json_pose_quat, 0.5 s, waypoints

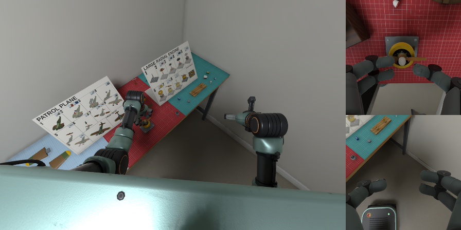R 459 -265 318, 60 -5 -80, 1 -100 8, 48, tips 0 -34 129, 12 32 130, -12 31 131. L 519 212 96, 2 -2 -100, 74 -67 3, 27, tips 0 23 129, 12 -21 130, -12 -21 130. Base. Camera 121 5 863, 50 4 -86, 8 -100 0
{"right": {"position": [0.459, -0.265, 0.318], "rotation": [0.035, 0.947, 0.019, 0.318], "gripper": 0.048, "thumb": [0.000, -0.034, 0.129], "index": [0.012, 0.032, 0.130], "middle": [-0.012, 0.031, 0.131]}, "left": {"position": [0.519, 0.212, 0.096], "rotation": [0.012, 0.914, 0.405, 0.006], "gripper": 0.027, "thumb": [0.000, 0.023, 0.129], "index": [0.012, -0.021, 0.130], "middle": [-0.012, -0.021, 0.130]}, "base": [0.000, 0.000, 0.000]}

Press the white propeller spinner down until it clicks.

{"right": {"thumb": [0.000, -0.033, 0.129], "middle": [-0.012, 0.032, 0.130]}, "left": {"position": [0.503, 0.225, 0.096], "rotation": [0.002, 0.914, 0.405, 0.003], "thumb": [0.000, 0.022, 0.130], "middle": [-0.012, -0.021, 0.131]}}
